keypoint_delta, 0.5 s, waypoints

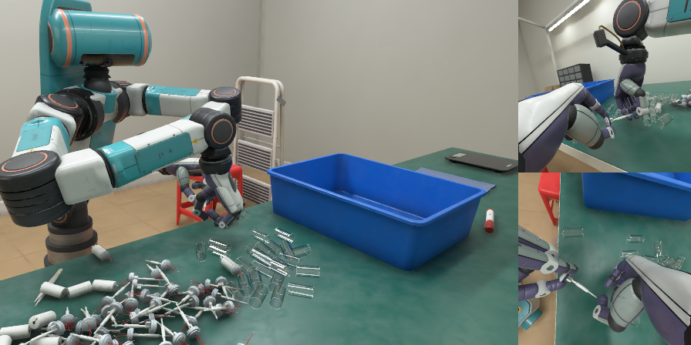R -97 380 848, -53 85 7, 85 52 7, 2, tips 17 33 104, 18 63 104, 6 36 86, -9 31 78, -18 32 70. L -112 349 920, 38 70 -61, -86 50 4, 0, tips 15 -33 122, 16 -63 122, 7 -32 72, -8 -29 68, -16 -30 60. Camera 413, 1 29 96, 100 -3 0

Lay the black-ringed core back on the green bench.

R501478464t500500500i500501500m500500500r500500500l500500500 L518499501472513506475519506t501491497i501507499m500500500r500500497l501500502
